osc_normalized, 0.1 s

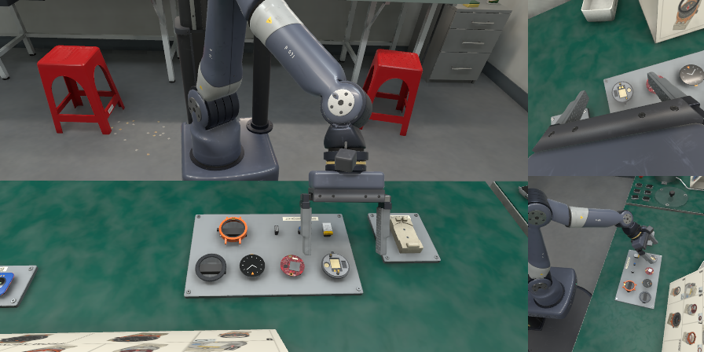R 577 169 69, 66 -11 -75, -16 -99 1, 110. Camera 861 -35 513, -71 16 -68, 19 98 4

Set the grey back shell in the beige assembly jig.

[0.002, -0.008, -0.022, 0.004, 0.005, 0.000, -0.27]
